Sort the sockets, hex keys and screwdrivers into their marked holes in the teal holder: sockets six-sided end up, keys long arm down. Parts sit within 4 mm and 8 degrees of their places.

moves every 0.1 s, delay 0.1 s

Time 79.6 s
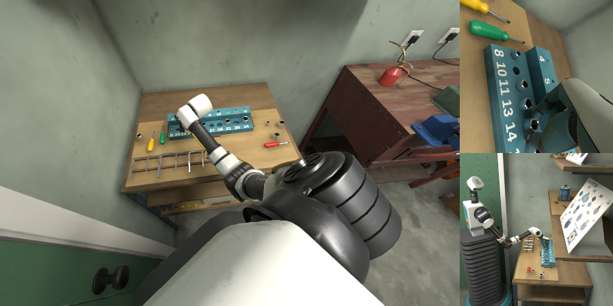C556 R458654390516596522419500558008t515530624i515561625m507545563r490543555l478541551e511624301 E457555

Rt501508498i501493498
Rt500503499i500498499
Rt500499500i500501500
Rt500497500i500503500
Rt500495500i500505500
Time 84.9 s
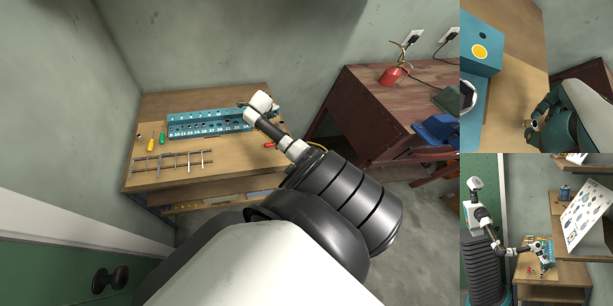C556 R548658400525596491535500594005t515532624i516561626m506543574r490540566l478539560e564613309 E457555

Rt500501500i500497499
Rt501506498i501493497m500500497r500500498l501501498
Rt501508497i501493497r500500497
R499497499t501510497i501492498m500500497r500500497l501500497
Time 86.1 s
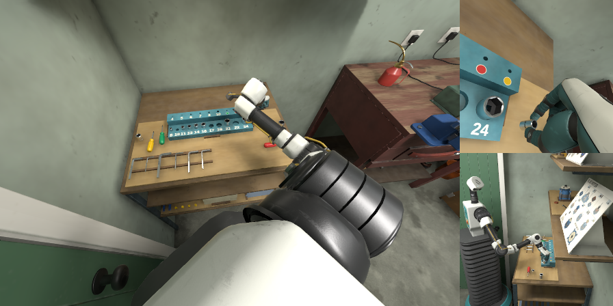C556 R531644398520598494516503599004t515533624i516558626m506544566r490540558l479540553e563611311 E457555

R447488494498482506500
R448490493498482506500m500501498r499501499l500501499
R448491493499482506500
R448492493499483506500
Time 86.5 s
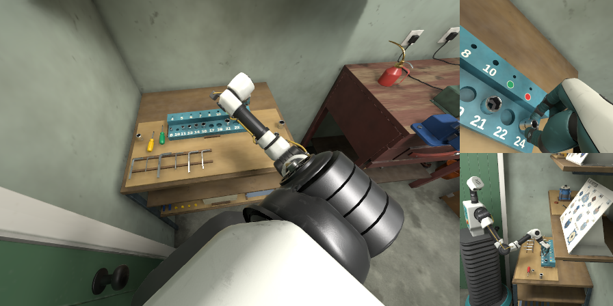C556 R508639395514599495489506599004t515533624i516558626m506545563r490541557l478541552e550617312 E457555

R447494494498483506500r500502499
R446495494498482506500
R447497493498483506500
R447498493499483506500
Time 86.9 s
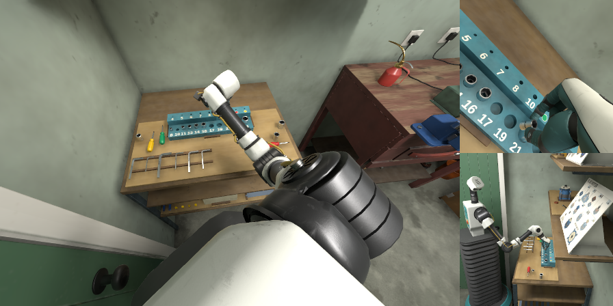C556 R486638393507600495464507593004t515533624i516558626m506546563r490543556l478541551e534620312 E457555

R447499493499482506500
R448500494498482506500
R447502494498483506500
R448504494499483506500
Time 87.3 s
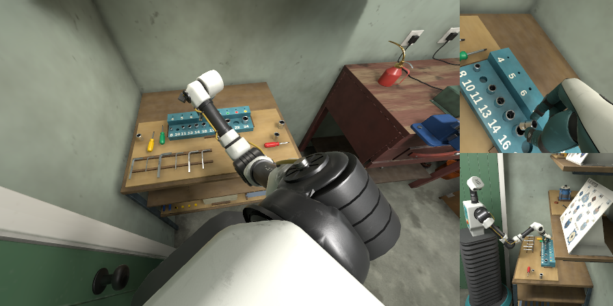C556 R463638390500600493440506580004t515533624i516558626m506546563r490543556l478541551e518619311 E457555

R449507494499483506500
R451510494498484506500
R461515495499487505500
R471518497499491504500
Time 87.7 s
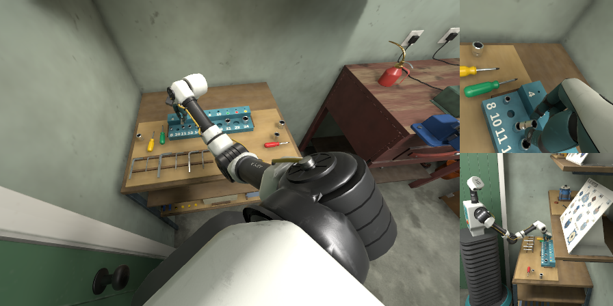C556 R442643388494599489423502563004t515533624i516558626m506546563r490543556l478541551e504614312 E457555

R484518498500495503500
R495513499
R501507498
hold
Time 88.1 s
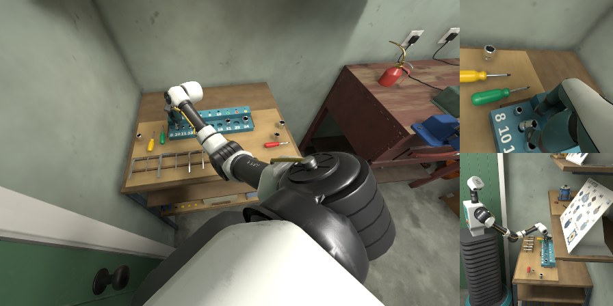C556 R436650388492599488419500558004t515533624i516558626m506546563r490543556l478541551e500611312 E457555

hold
hold
R499500499499500501500
R499502500498500501500
R500503501
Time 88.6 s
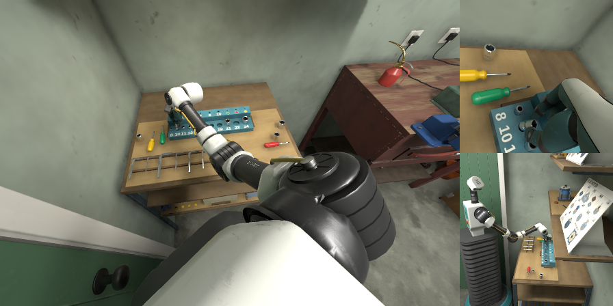C556 R436650388491599488419500558004t515533624i516558626m506546563r490543556l478541551e500612312 E457555

R501502501
R502500501
R502498501501500500500
R500498498506500496500
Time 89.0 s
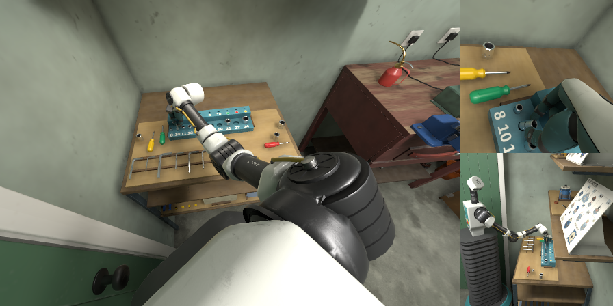C556 R436652388491599487419500558004t515533624i516558626m506546563r490543556l478541551e500611313 E457555

R498499495512500492500
R496500493514500489500
R495500492515500489500
R495501492515500489500
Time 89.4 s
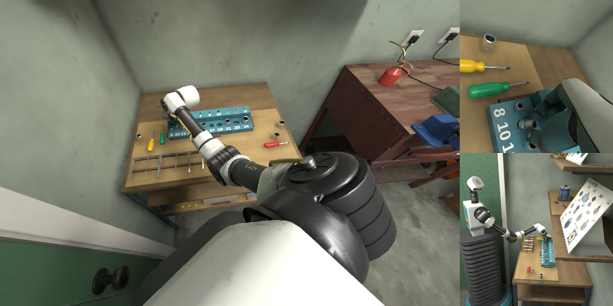C556 R436652388500600500419500558004t515533624i516558626m506546563r490543556l478541551e497613308 E457555

R496503492514500490500
R497503495509500493500
R498504497
R500502499
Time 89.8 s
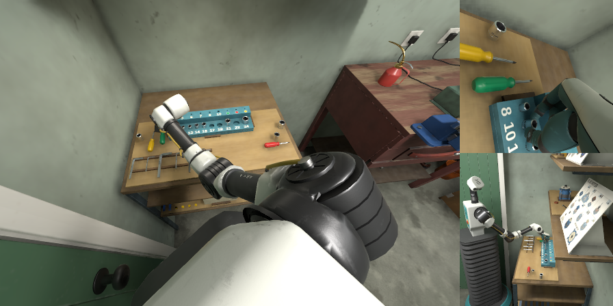C556 R435654386514597519419500558004t515533624i516558626m506546563r490543556l478541551e493616300 E457555

hold
hold
Rt501504499i501496499
Rt500499500i500499500
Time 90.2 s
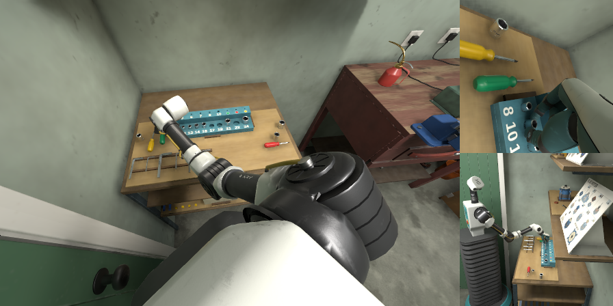C556 R435655386514597519419500558004t515533624i516558626m506546563r490543556l478541551e493616300 E457555

Rt500498500i500502500
Rt500496500i499504500
Rt500492500i499511500m500500502r500499502l500499502
Ri499512500m500498506r500500504l500499504
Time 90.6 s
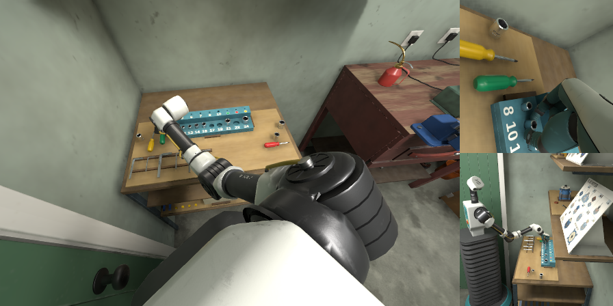C556 R435655386514597519419500558008t515530624i516559626m506545563r490543556l478541551e493616300 E457555

Rt500497500i500511499m500499504r500499504l500499503
Ri500506499m500498505l501499505
R499494499t500501500m500499504r500497504
R500487499t500505499i500498500m500500505r500498505l501499504
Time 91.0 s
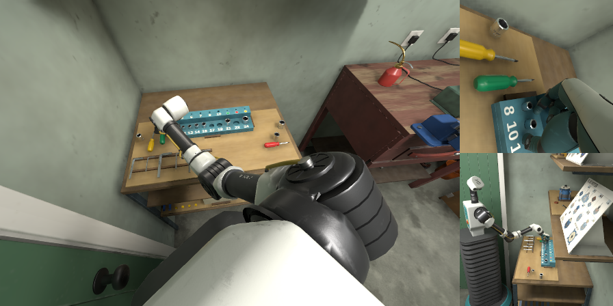C556 R435655386514597519419501558019t515524624i515572625m506543569r490542561l478539557e493616300 E457555

R506481499501502500500t501509498i501492499m500501501r500499502l501500500
R516481500501507500500t501509498i501491499m500500497r500501497l501500497
R528484501500512500500t500497501i500501501m500500502r500500502l500500501
R538487502500515500500t500498501i500501501m500500503r500500502l500500502
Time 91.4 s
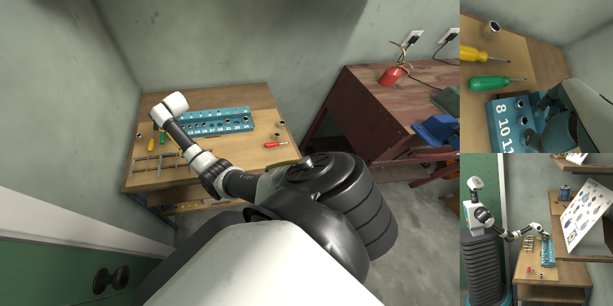C556 R438649387515597519421500562008t516532623i516566624m506544571r490540563l479539557e494617299 E457555

R544490502500517499500t499494501i499502501m500500502l500500502
R546491503500519499500m500500501r500500501l500500501
R546492503500519500500r500500501
R546493503500519500500
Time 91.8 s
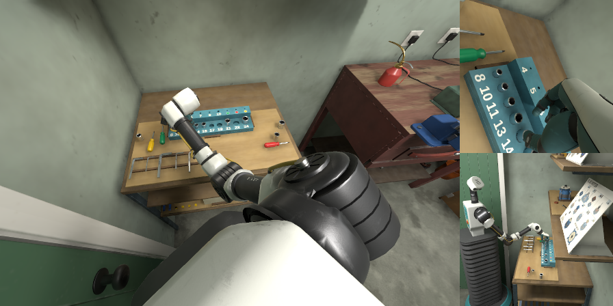C556 R455645388519597515438500579014t515527624i515568625m507543573r490540565l479539559e502622299 E457555

R546494503500519499500
R546495503500519499500
R546495503500518499500
R546496503499518499500
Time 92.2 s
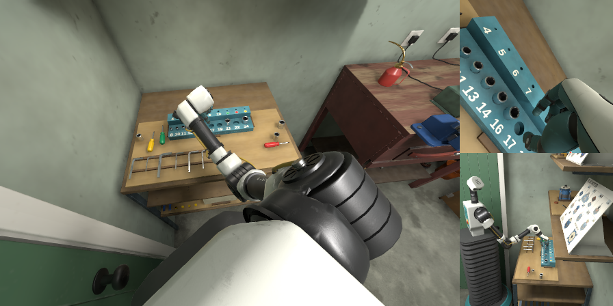C556 R475643390522597509463500593015t515526624i515569625m507543574r490540566l479539560e514624301 E457555

R546496503499519499500
R545496503500519499500
R545496502500519499500
R546496502500519499500
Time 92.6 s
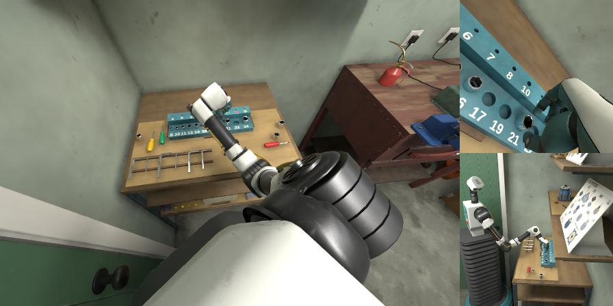C556 R495642392525597502489501599015t515526624i515569625m507543574r490540566l479539560e526624305 E457555

R546497503500518500500
R546497503500518500500
R546498503500518499500
R546498503500519499500
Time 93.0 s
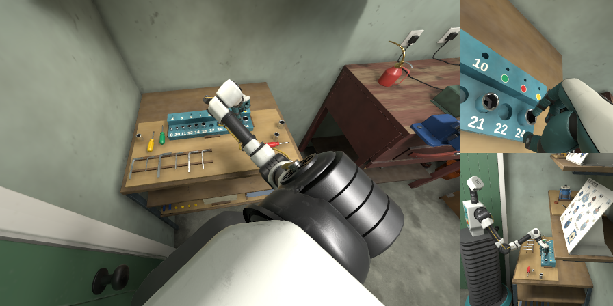C556 R517641394524597494520501598015t515526624i515569625m507543574r490540566l479539560e544620309 E457555

R546498503500519499500
R546499503500519499500
R545499503500518499500
R546500503500518500500
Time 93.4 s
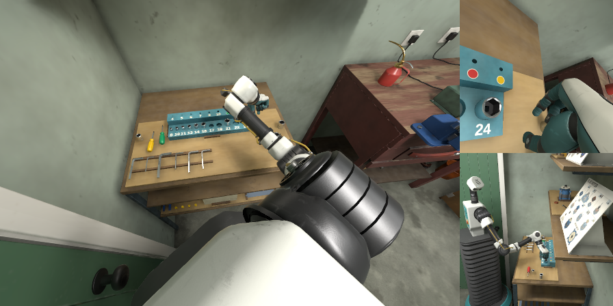C556 R536642395523597488546501589015t515526624i515569625m507543574r490540566l479539560e557613313 E457555

R547501503500518500500
R546502503500519499500
R543503503500518499500
R537506502500515499500
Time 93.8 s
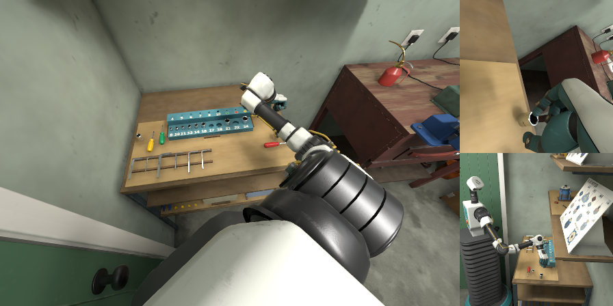C556 R554643397519597483566500575015t515526624i515569625m507543574r490540566l479539560e565606315 E457555

R526509501500510500500
R512511500500505500500
R502508499
R499503499
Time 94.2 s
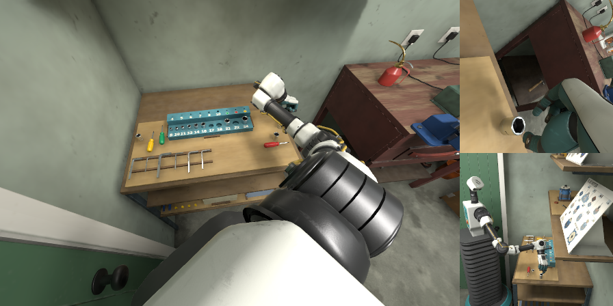C556 R565647398516597479577501564015t515526624i515569625m507543574r490540566l479539560e568603316 E457555

hold
hold
hold
Rt500493500i500506500
hold
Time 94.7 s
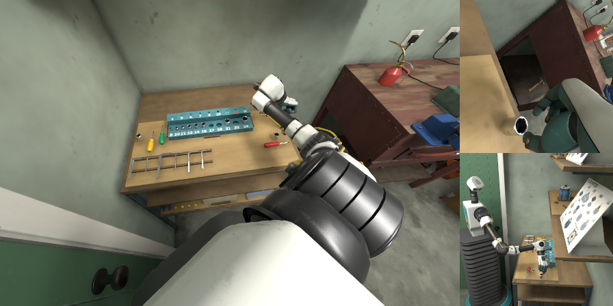C556 R565648398516596479577501564015t515526624i515569625m507543574r490540566l479539560e568604316 E457555

hold
hold
R499501499
R498506499
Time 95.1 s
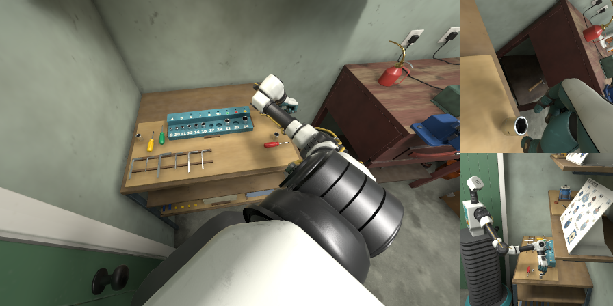C556 R565648398516597480577500564025t515519624i515574625m507543574r490540566l479539560e568604316 E457555

R497510499
R498512498
R499510499
R499509499
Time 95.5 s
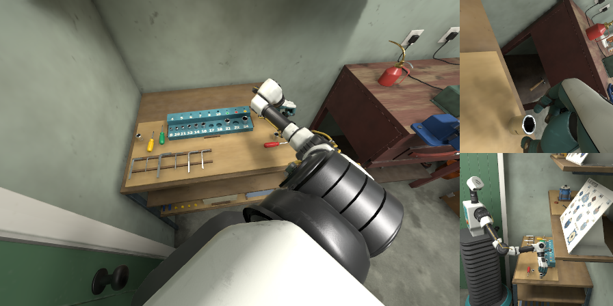C556 R565653398516596479577500564025t515519624i515574625m507543574r490540566l479539560e565607315 E457555

R499505499
R500501499
hold
hold
Rt500505500i500495500
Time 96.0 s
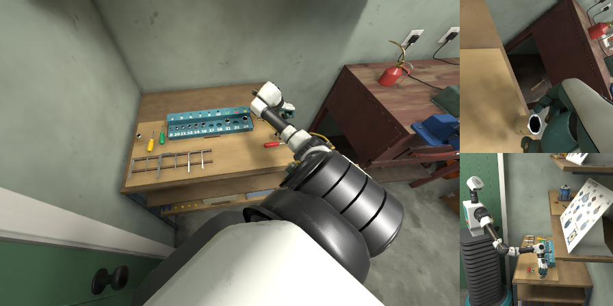C556 R565656398516596479577501564025t515519624i515574625m507543574r490540566l479539560e564608314 E457555

hold
Ri500495500
Rt500503500i500495500
Rt500503500i500495500
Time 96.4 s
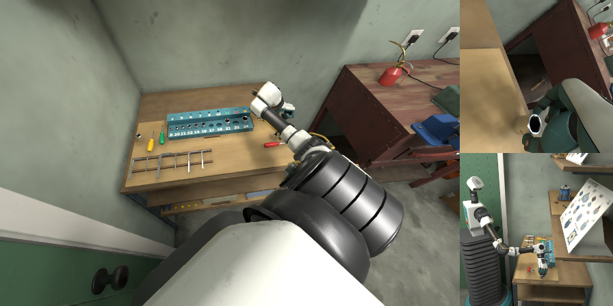C556 R565656398516597479577501564018t515524624i515569625m507543574r490540566l479539560e564608314 E457555

Rt500503500i500495500
Ri500496499l500500499
Rt500508498i501492497m500500498r500500498l500500498
Rt501512497i502488496m500500497r500500497l501500497
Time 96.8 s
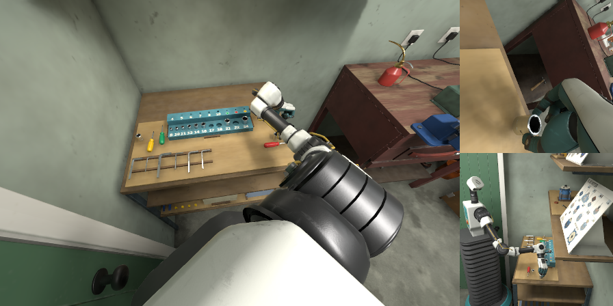C556 R565656398516597480577500564016t515524624i515567626m507543574r490540566l478539559e564608314 E457555

Ri502489497m500500497r500500497
R499494499t501512497i502489497m500500497r500500497l501501497
R499485498m500500497r500500497
R496477498500497499500m500500497r500500497l500500498
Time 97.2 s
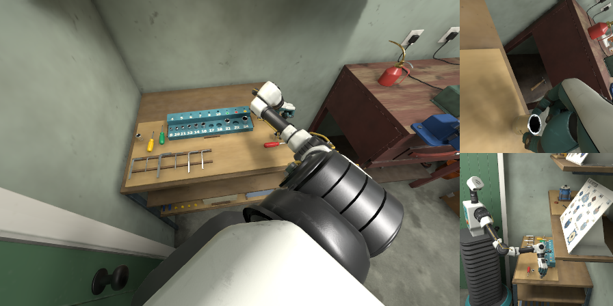C556 R564655398516597479577501564015t515526624i516566625m507543570r490540562l479540556e564608314 E457555

R490473498500492498500m500500497r500500497l500500498
R484474498500487498500
R480478498500484497500m500500497r500501498l500501498
R478483497500482497500
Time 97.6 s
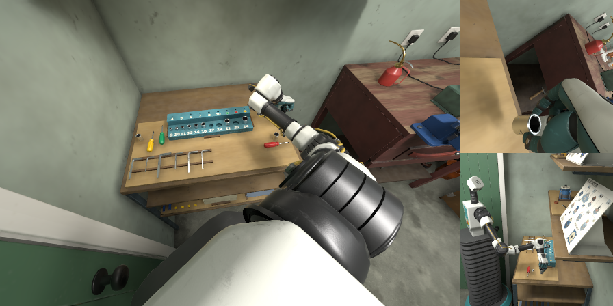C556 R560645398521596482568498574015t515526624i516566625m507543566r490540559l479540553e568605315 E457555

R477487497500481497500
R478488497501482497500m500501498r499501499l500501499
R478490497500482497500
R478491497500482497500
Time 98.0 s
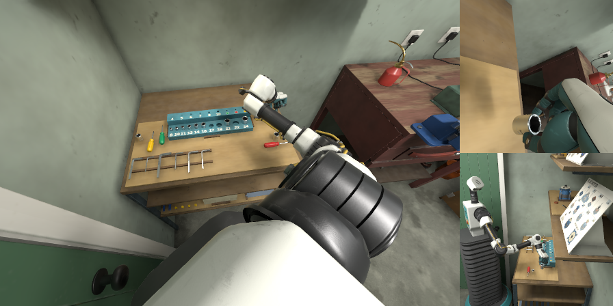C556 R551640397530595490545495589015t515526624i516566625m507544564r490541557l478541552e570605313 E457555

R478493497500482497500m500501499r500501499
R478494498501481497500
R478494498500481497500
R478494497500482497500
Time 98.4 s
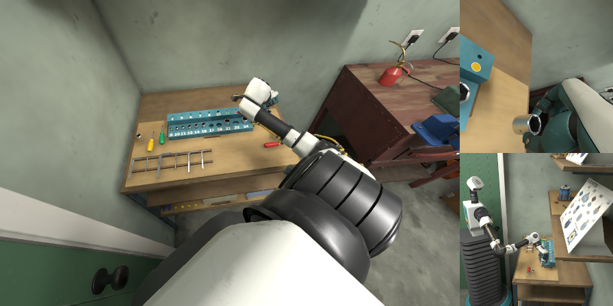C556 R543637397536593499519493598015t515526624i516566625m507545562r490542556l478542551e570607311 E457555

R478495497500482497500
R478497497501482497500
R479497498501482497500
R479497498500482497500
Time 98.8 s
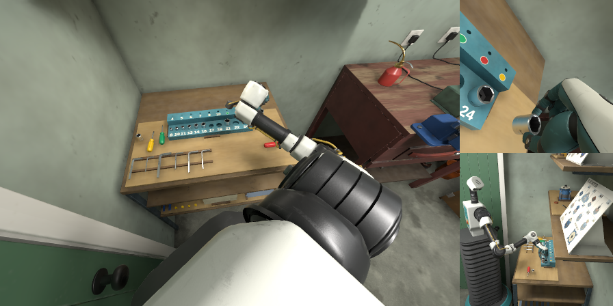C556 R534636396539591510492493599015t515526624i516566625m507545562r490542556l478541551e570609309 E457555

R478498498500482497500
R478499498500481497500
R478499498500481497500
R479499497500482497500
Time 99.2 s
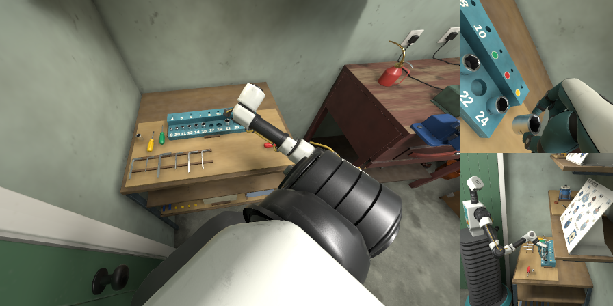C556 R525636396540589521465494594015t515526624i516566625m507545562r490542556l478541551e568612307 E457555

R479500498500482497500
R479502498500482497500
R479503498500482497500
R479505499500481497500
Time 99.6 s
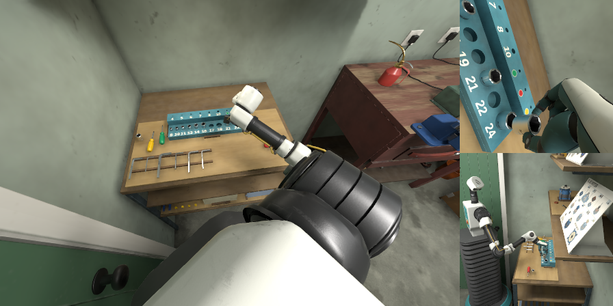C556 R516637396537588531442496581015t515526624i516566625m507545562r490542556l478541551e566614306 E457555

R480506500500481497500
R482510500500483497500
R485515501500486498500
R490516502500491499500
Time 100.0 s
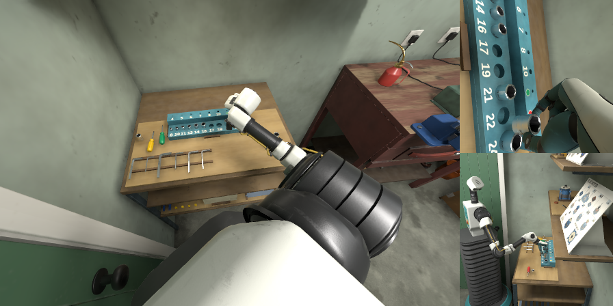C556 R508641396532586540423500563015t515526624i516566625m507545562r490542556l478541551e563616305 E457555

R495514501500495499500
R498509499
R500504498
hold
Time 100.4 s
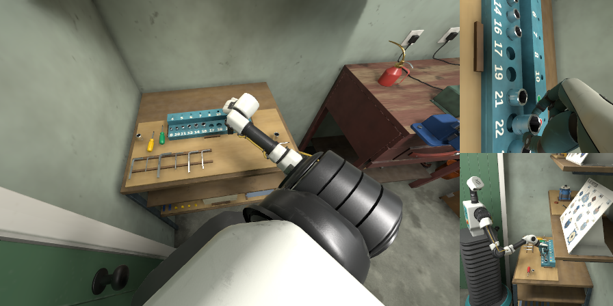C556 R506647397530586542419501558015t515526624i516566625m507545562r490542556l478541551e560619303 E457555

R500498499
hold
R498499500
R497500500501500500500
R497502499
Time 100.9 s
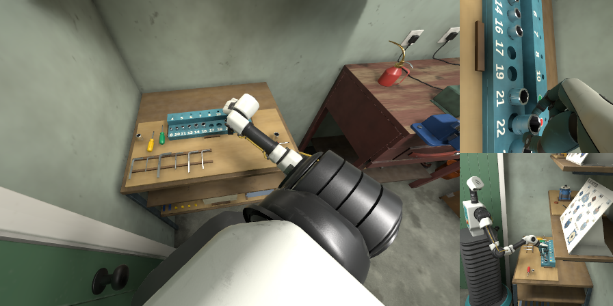C556 R506648397530586542419501558015t515526624i516566625m507545562r490542556l478541551e560619303 E457555

R498502498
R498502496
R497500495
R498500498497500503500
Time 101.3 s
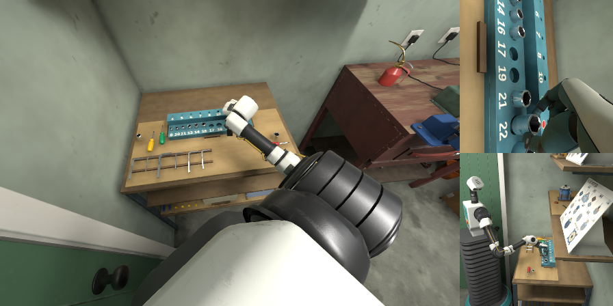C556 R506649397530585542419500558015t515526624i516566625m507545562r490542556l478541551e559620302 E457555

R501499502491500507500
R504500506487500510500
R505502507485500511500t502512497r500501499l500500499
R504503506488500509500
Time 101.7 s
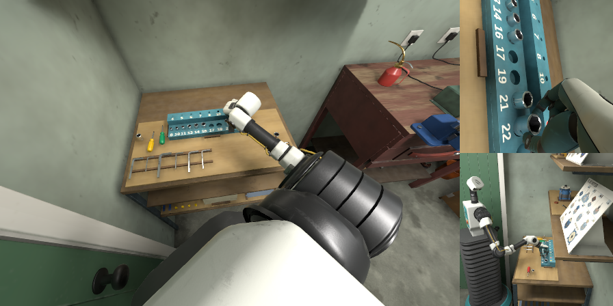C556 R506650397523592532419500558016t515525624i516566625m507545562r490542556l478541551e563616306 E457555

R502502503494500505500
R500502500
hold
hold
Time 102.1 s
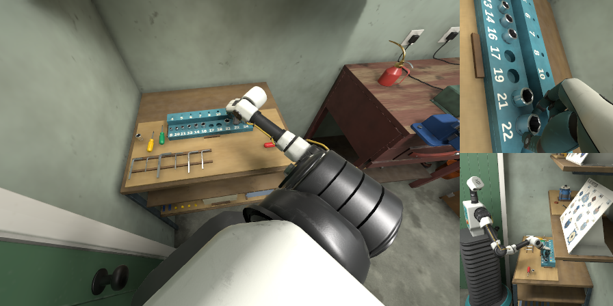C556 R507652398515596522419500558015t516526624i516566625m507545562r490543556l478542551e565612309 E457555

hold
Rt500506499i500495499
Rt500501500i500500501
Rt500498500i500502500
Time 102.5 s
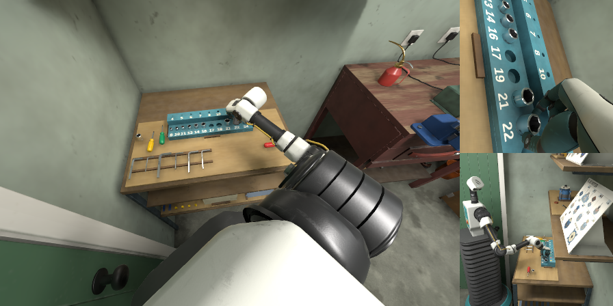C556 R507652398515596522419500558016t516525624i515567625m507545562r490543555l478542551e565612309 E457555

Rt500496500i500504500
Ri500503499
hold
Ri500502500m500499505r500498504l501499503
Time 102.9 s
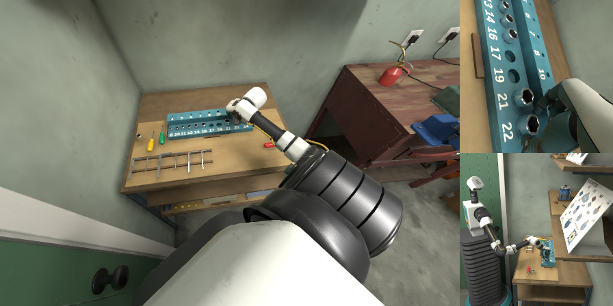C556 R507652398515596522419499558021t516522624i516570625m507545562r490543555l478542551e565612309 E457555

Rt499499500i500502500m500498507r500499503l500499503
R500494499i500502500m500499508r500498506l501498506
R499487499m500500506r500499504l500499503
R503480501500498499500m500500504
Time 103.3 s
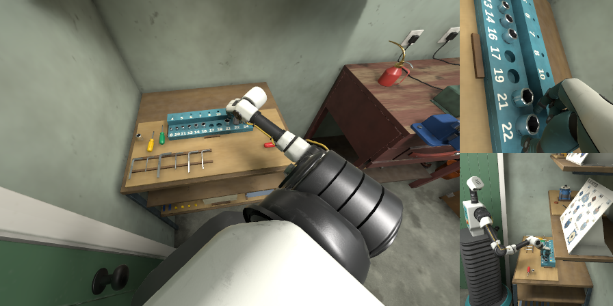C556 R507652398515596522419499558023t516521624i516573625m507543569r490541560l478540554e565612310 E457555

R509477505499494499500m499500503r500500502l500500502
R514478506499489498500r500500502
R516481504499484498500m500500501r500500502
R516486500499482498500r500500502l501500502
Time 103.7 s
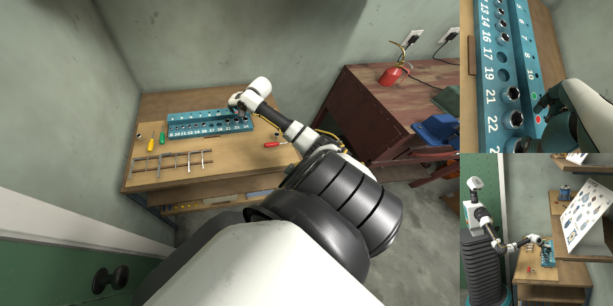C556 R510643401515596523414501551023t515521624i516573625m506543574r490540563l478539557e571603314 E457555

R516489499498481498500r500500502
R515491497498481498500
R515492496498481498500
R515493495498481498500
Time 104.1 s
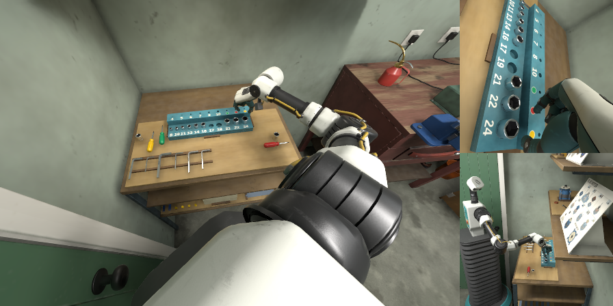C556 R517639401512596524404505526023t515521624i516573625m506543574r490540566l479539559e579589318 E457555

R514494495498481498500
R514494494498481499500
R514495494498480499500
R515495493498480499500
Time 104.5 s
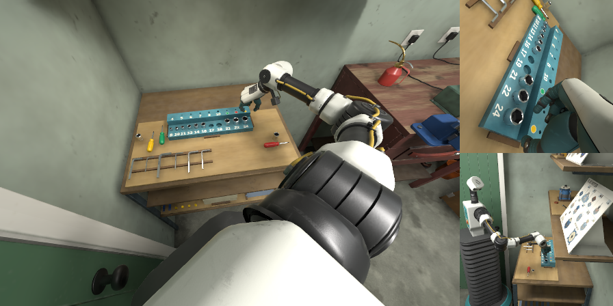C556 R523637399507597524400508498023t515521624i516573625m506543574r490540566l479539559e582580321 E457555

R514496492498481499500
R515496492498481499500
R515497492498481499500
R515497491498481499500
